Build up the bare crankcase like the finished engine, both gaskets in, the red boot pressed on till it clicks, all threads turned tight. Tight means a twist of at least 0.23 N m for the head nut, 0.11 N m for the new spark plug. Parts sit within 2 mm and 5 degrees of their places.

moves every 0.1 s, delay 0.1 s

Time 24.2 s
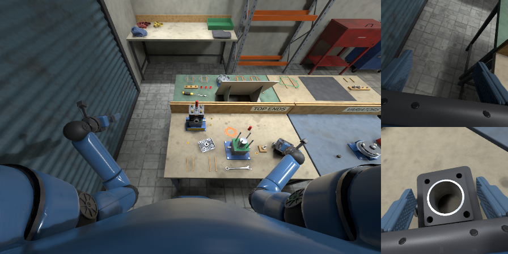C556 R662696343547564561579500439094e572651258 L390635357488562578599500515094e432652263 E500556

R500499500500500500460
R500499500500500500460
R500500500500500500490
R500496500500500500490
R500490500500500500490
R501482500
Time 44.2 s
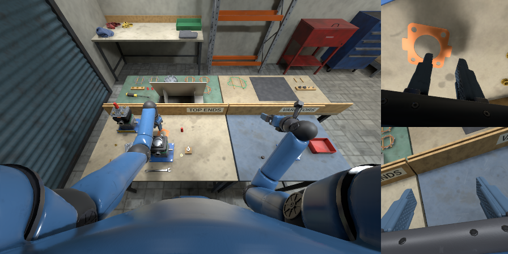C556 R610635356513562578599500484094e567652262 L439701381500600500412500547037e443634302 E500556

L500508500
L500514500500499500500
L500520500
L499522500
L499518499
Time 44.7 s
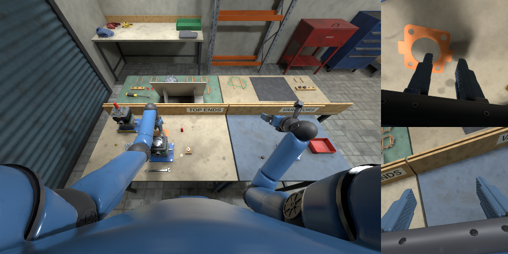C556 R610635356513562578599500484094e567652262 L439707382500600500411500546037e442633303 E500556

L500513500
L500510500
L500507499
L500504499
hold
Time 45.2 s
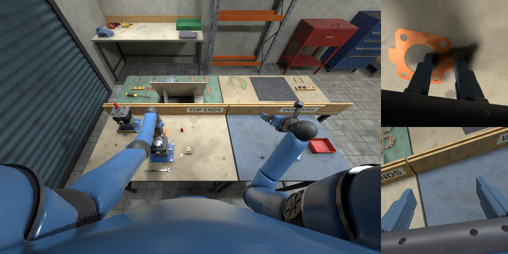C556 R610635356513562578599500484094e567652263 L439714382500600500411500546037e442631306 E500556

hold
L500504499500500500487
hold
hold
hold
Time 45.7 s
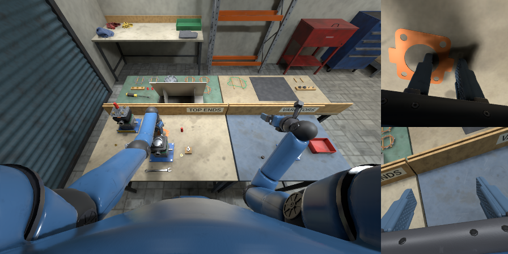C556 R610635356513562578599500484094e567652263 L439714382500600500411500546037e442631306 E500556

hold
L500504499500500500497
hold
hold
L508505500500506500496
L517505501500512500508
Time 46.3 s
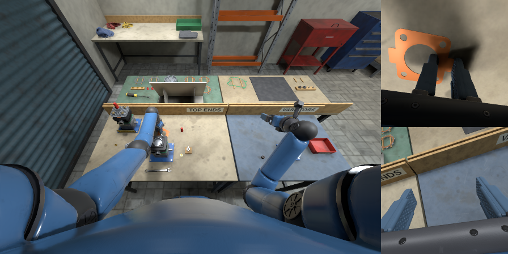C556 R610635356513562578599500484094e567652263 L439714382500600500412500547025e442631306 E500556

L527505499500518500500
L535505498500522500500
L538505496500522500500
L537505495500521500500
L533505493500518500500
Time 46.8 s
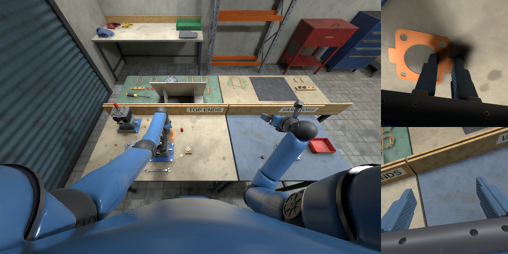C556 R610635356513562578599500484094e567652263 L456714382500600500434500575025e449630306 E500556

L528505492500515500500
L522505491500511500500
L518505491500509500500
L516505490500508500500
L515505490500507500500
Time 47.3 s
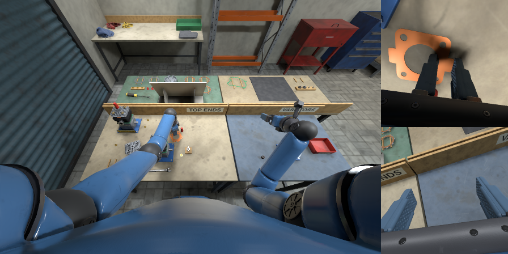C556 R610635356513562578599500484094e567652263 L469714378500600500454500589025e455633303 E500556

L515505489500506500500
L515505488500507500500
L516505487500508500500
L520505487500509500500
L527505489500510500500
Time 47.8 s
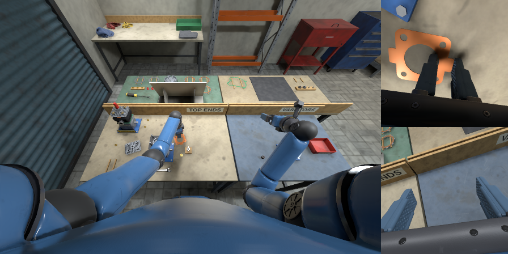C556 R610635356513562578599500484094e567652263 L478714372500600500466500594025e458636298 E500556

L534504492500511500500
L538504497500509500500
L538504500500505500500
L537504499500503500500
L537504496500503500500
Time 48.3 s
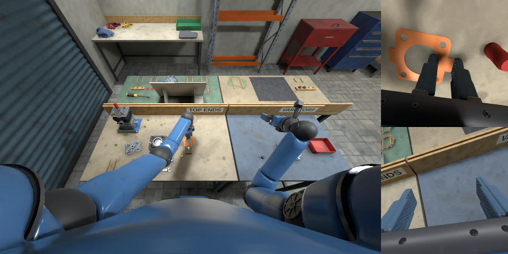C556 R610635356513562578599500484094e567652263 L497714371500600500480500598025e467633299 E500556

L535504488
L530504480500501500500
L522504472500502500500
L515504465500502500500
L510504462500503500500
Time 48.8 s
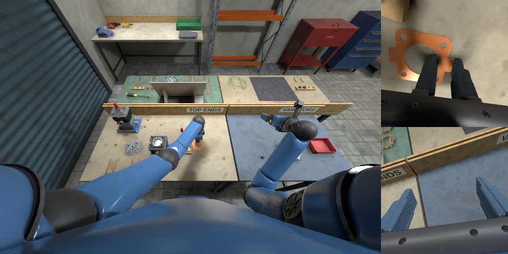C556 R610635356513562578599500484094e567652262 L513714361500600500484500599025e474633296 E500556

L506504461500503500500
L504504461500503500500
L503504461500503500500
L502504461500503500500
L501504461500503500500
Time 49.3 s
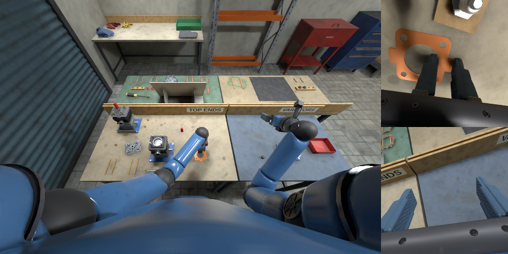C556 R610635356513562578599500484094e567652262 L516714340500600500489500599025e470645278 E500556

L501504461500503500500
L501504461500503500500
L501504461500503500500
L500504460499503500500
L500503461500503500500
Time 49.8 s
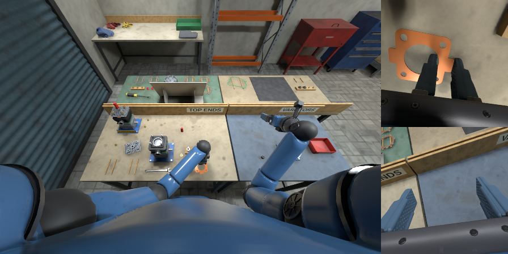C556 R610635356513562578599500484094e567652262 L517714319500600500495500600025e463651263 E500556

L500503463500503500500
L500503469500503500500
L500503477
L500503487
hold
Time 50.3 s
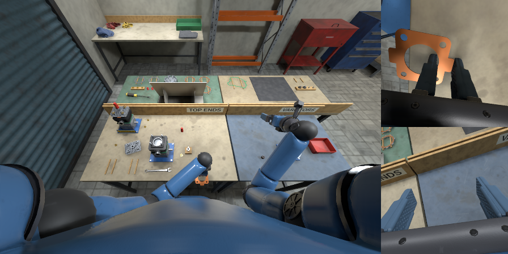C556 R610634356513562578599500484094e567652263 L517714304500600500499500600025e456654253 E500556

hold
hold
L500500500
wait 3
L500500500500500500510
L500500500500500500509
hold
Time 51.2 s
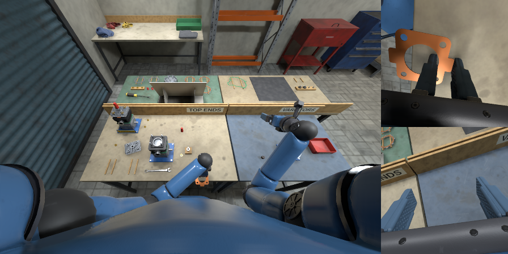C556 R610635356513562578599500484094e567652262 L517714303500600500499500600025e455654253 E500556

hold
R501502499 L499498500
R503508497 L498492499
R507517494500499500500 L498483502500498499500
R514528490499497500500 L498475508500491498500
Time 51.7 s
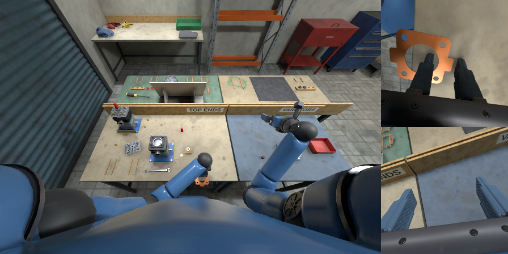C556 R610636355513562578599500484094e566652261 L517712303500600500499500600034e455654252 E500556

R519538487499494500500 L495469518501480497500
R522544485499492501500 L490465532501465494500
R523547484498490500500 L485464543501454491500
R523548484498488500500 L480466547501450490500
R522548484498488500500 L474468546500449490500
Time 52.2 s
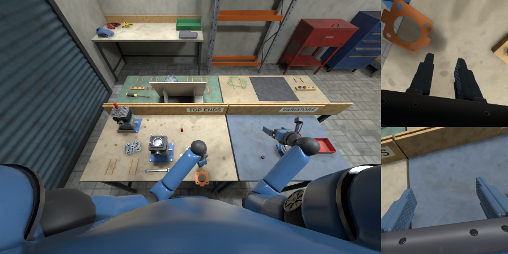C556 R620657348502563577600500497094e565653255 L513695317509599504451501587034e455653256 E500556

R523547484498489499500 L470470544499449489500
R522545484498490499500 L467470542500449488500
R521542485498492500500 L463471539500449487500
R518536487498495500500 L460471537499450487500
R513525491499497499500 L457472535499451486500
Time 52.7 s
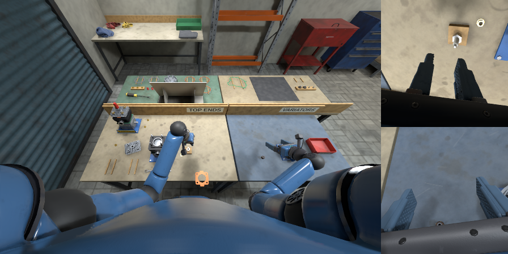C556 R633683340487566574599500517094e572652255 L496678340521596519402520508034e453652262 E500556

R507514495 L454473532499452485500
R503505498 L452474528499453484500
L449474525500453483500
L447475522500453482500
L446475518500454481500
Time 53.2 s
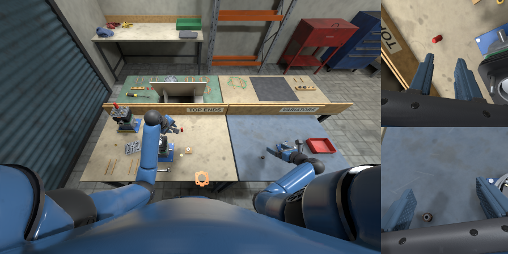C556 R637691337485567573598500520094e575651256 L470663358524589538444545430034e448651267 E500556

L445476515501455480500
L444477511502456479500
L442477507503457479500
L441478504504458478500
L440479499505458477500
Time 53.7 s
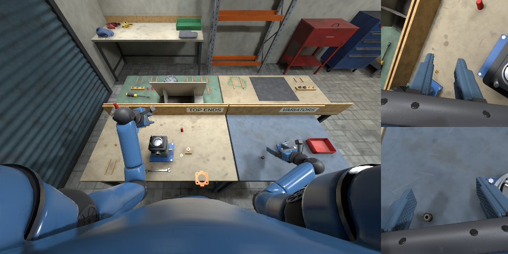C556 R637691337485567573598500520094e575651256 L439649365516580558534550421034e441651269 E500556

L440480495506459476500
R500500499 L441482491507460475500
L443483488508461475500
L445484486509463476500
L453488485508469480500
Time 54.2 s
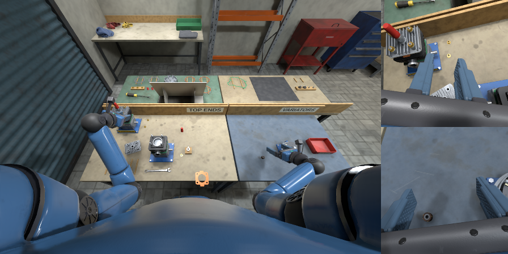C556 R637691337485567573598500520094e575651256 L406639362500568573595523479034e434651266 E500556

L468492488506479486500
L482495492504487492500
L493498497502494497500
L498500500
hold
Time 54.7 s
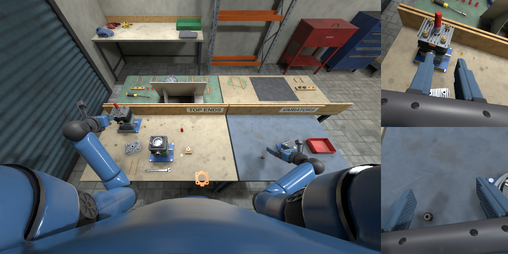C556 R637691337485567573598500520094e575651256 L390635357488562578599500515034e432652263 E500556

hold
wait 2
L501500499
R501499500
L501499500
hold
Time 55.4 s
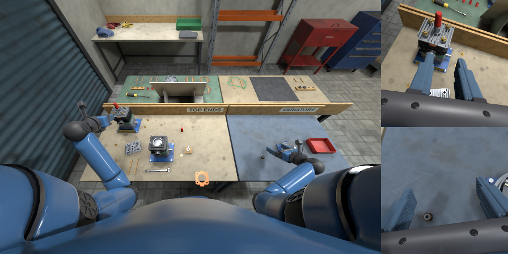C556 R637691337485567573598500520094e575651256 L390635357488562578599500515034e432652263 E500556

hold
hold
B500502500
B498506499
B497511497
B496516496
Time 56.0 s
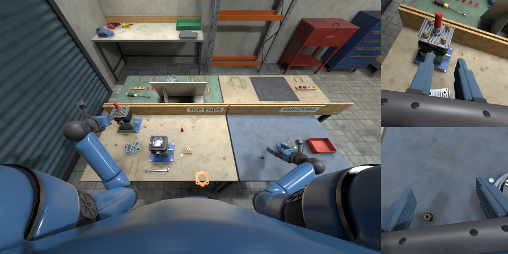C556 R637691337485567573598500520094e575651255 L390634357488562578599500515034e431652262 E500556

B495522496
B493526495
B493530493
B492534492
B491538492
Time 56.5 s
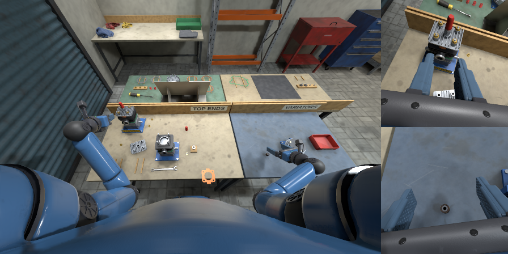C556 R637691337485567573598500520094e575651256 L390635357488562578599500515034e432652263 E500556

B490541491
B489544490
B488547490
B488550490
B488552489
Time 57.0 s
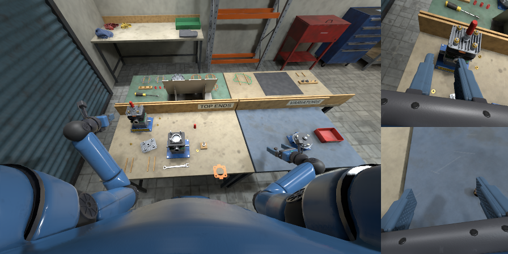C556 R637691337485567573598500520094e575651256 L390635357488562578599500515034e432652263 E500556

B487553488
B487554488
B487555488
B487555488
B487554488
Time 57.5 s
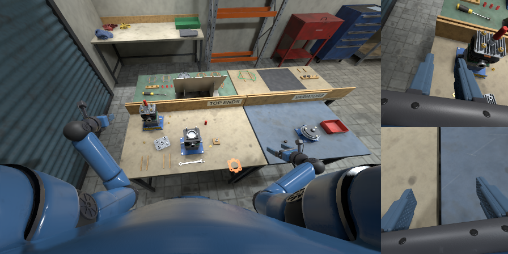C556 R637691337485567573598500520094e575651256 L390635357488562578599500515034e432652263 E500556

B487554489
B487553489
B488551489
B488548489
B489546490
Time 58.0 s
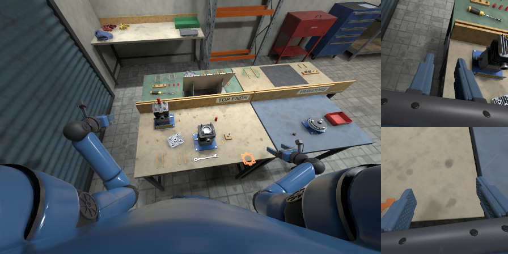C556 R637690337486567573598500520094e576651256 L390635357488562578599500515034e432652263 E500556

B489543491
B490540491
B491537492
B493533493
B493528494
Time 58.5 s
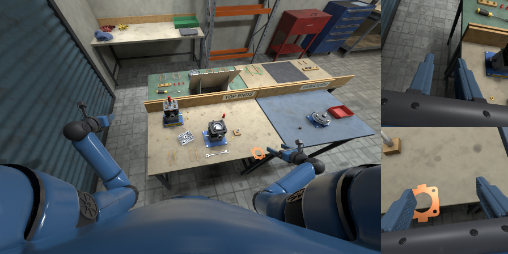C556 R637690337486567573598500520094e576651256 L390635357488562578599500515034e432652263 E500556

B494523495
B495519496
L502499500500500500500 B497514497
B498509498
R501501500 B499504499
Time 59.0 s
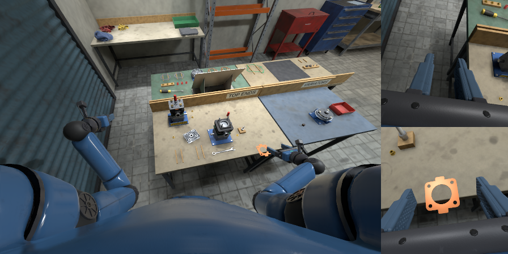C556 R637690337486567573598500520094e576651256 L390635357488562578599500515034e432652263 E500556

hold
hold
hold
hold
hold
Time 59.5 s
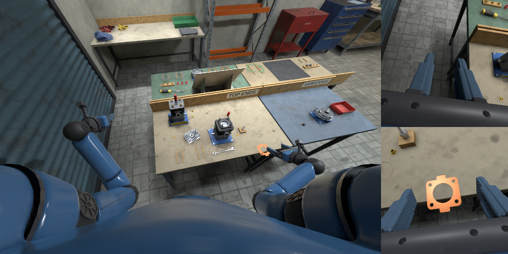C556 R637691337485567573598500520094e575651256 L390635357488562578599500515034e431652263 E500556

R493504499
R488509499
R487511498
R488510498
R493506499
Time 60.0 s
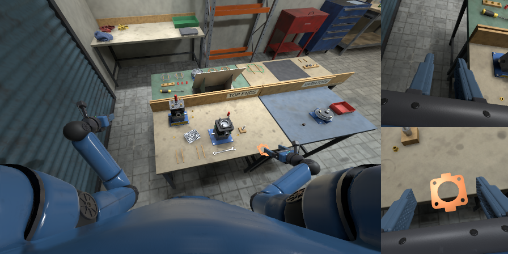C556 R633694336485567573598500520094e572652254 L390635357488562578599500515034e432652263 E500556

hold
hold
R501505501
R502512503
R504520506
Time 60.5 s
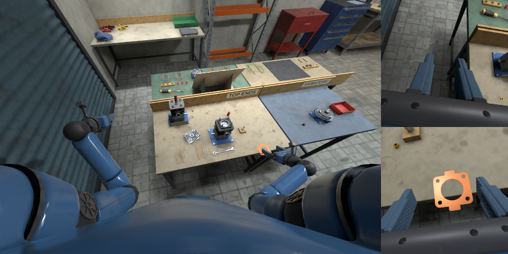C556 R631696336486567573598500520094e571652254 L390635357488562578599500515034e432652263 E500556

R505525507
R504524505
R502520502
R501515500
R500512499
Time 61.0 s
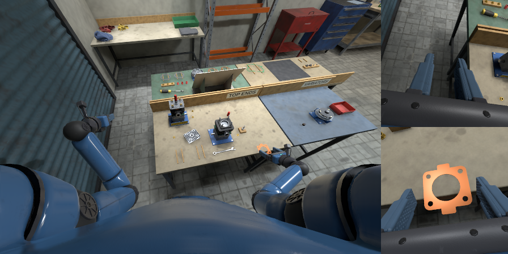C556 R633709339485567573598500520094e575651256 L390635357488562578599500515034e432652263 E500556

R500507499
hold
hold
R500500500500500500497
hold
hold
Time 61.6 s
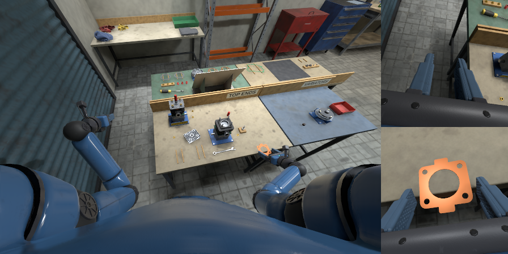C556 R633712339485567573598500520094e576651257 L390635357488562578599500515034e432652263 E500556

R499499500500500500497
hold
R500500500500500500497
hold
R500500500500500500497
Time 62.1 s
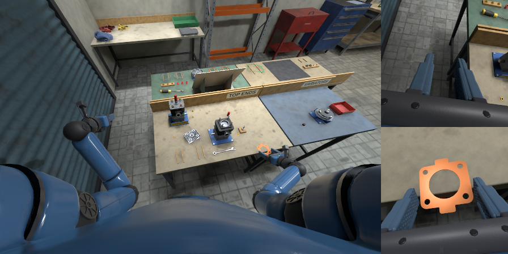C556 R633712339485567573598500520085e576651257 L390635357488562578599500515034e432652263 E500556

hold
R500499500500500500497
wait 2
R500499499
R500492499
R499483500
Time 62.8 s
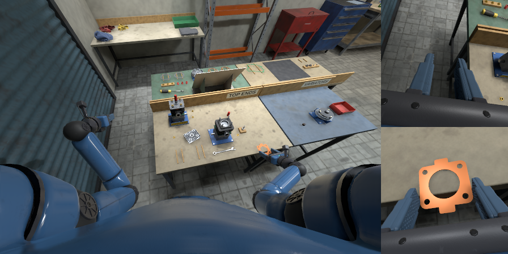C556 R633712339486567573598500520082e575651257 L390635357488562578599500515034e432652263 E500556

R496474501500501500500
R490468501
R477462503500501500500
R464459504500501500500
R456458505500502500500
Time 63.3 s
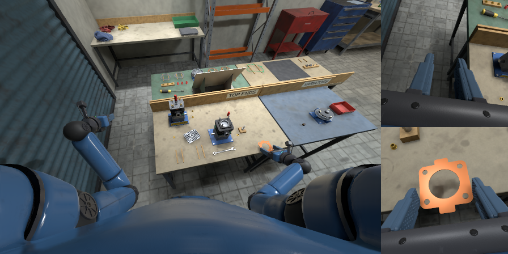C556 R628697340487567573598500518082e568653254 L390635357488562578599500515034e432652263 E500556

R454459506500503501500
R453460506501503501500
R453462505501502500500
R452463505501502500500
R451463506
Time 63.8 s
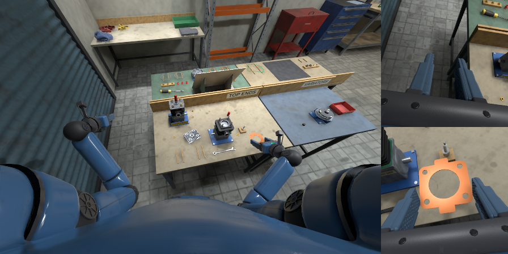C556 R603674343491567574599499513082e554655244 L390635357488562578599500515034e432652263 E500556

R449465506
R448469506500498500500
R447477506500496500500
R449485506500494501500
R462495505500495501500
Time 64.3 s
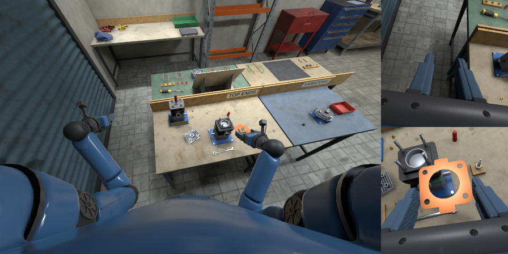C556 R574657346490567574599499514082e551654238 L390635357488562578599500515034e432652263 E500556

R477502503500496500500
R489503501
hold
R500500500
hold
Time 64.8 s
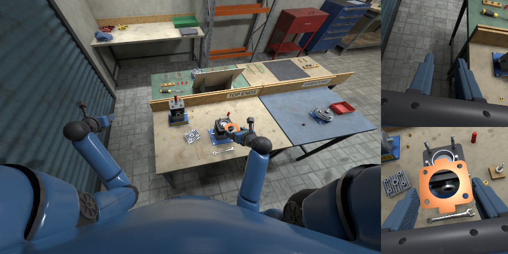C556 R562656347486567573598499520082e551654237 L390635357488562578599500515034e432652263 E500556

hold
hold
hold
R501500500
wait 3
R498500507
R497500516
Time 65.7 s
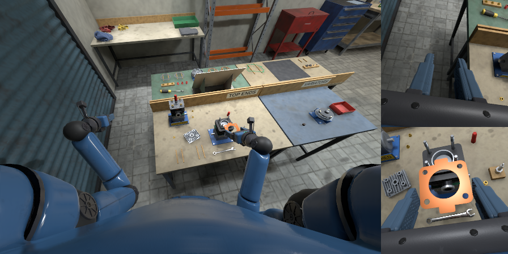C556 R562656347486567573598499520082e551654237 L390635357488562578599500515034e432652263 E500556

R494501526
R492502534501500501500
R492502537
R493503533
R495505521
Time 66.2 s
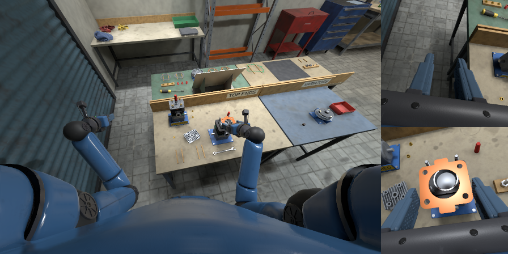C556 R559657362485566573598500520082e554654249 L390635357488562578599500515034e432652263 E500556

R498507509
R499505502
hold
hold
hold
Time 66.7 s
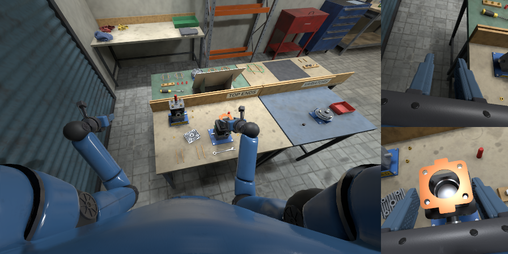C556 R558660369485566574598500520082e555654254 L390635357488562578599500515034e432652263 E500556

hold
R500501500
R500502500
R500503499
R500504499
